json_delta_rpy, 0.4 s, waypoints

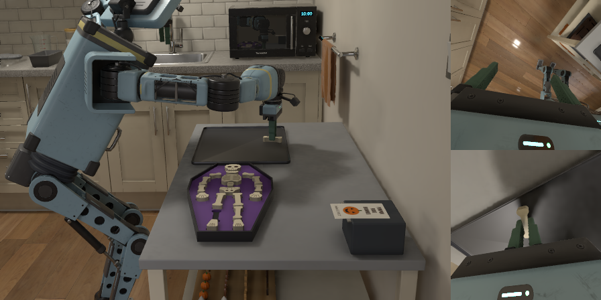R 604 -231 32, 0 0 -100, -57 -82 0, 11. L 377 440 321, 0 0 -100, 0 -100 0, 110. Base. Camera -89 -1840 555, 29 91 -31, 95 -31 -3

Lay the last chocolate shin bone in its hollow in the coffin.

{"right": {"position": {"x": -33.0, "y": -45.4, "z": 34.1}, "rotation": {"roll": -0.1, "pitch": -0.3, "yaw": -7.5}, "grip": 0.07}, "left": {"position": {"x": -0.1, "y": 0.1, "z": 0.0}}, "base": {"forward": 0.0, "left": -0.3, "turn_left": 0.0}}
